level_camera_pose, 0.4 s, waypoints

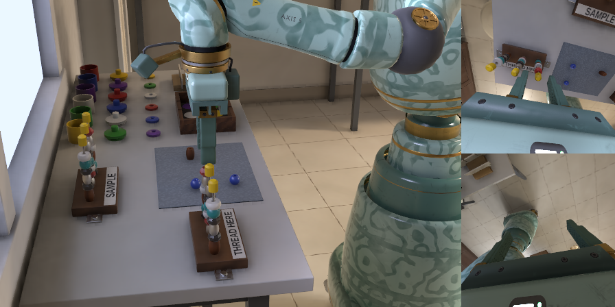R 128 243 1639, 0 100 0, -2 0 100, 110. L -37 387 803, -1 100 0, -14 0 99, 40. Camera 520, 0 44 90, 100 1 0
R532561660500600500498500600110 L491597451499600500486500599040

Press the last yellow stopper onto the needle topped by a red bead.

L495582451
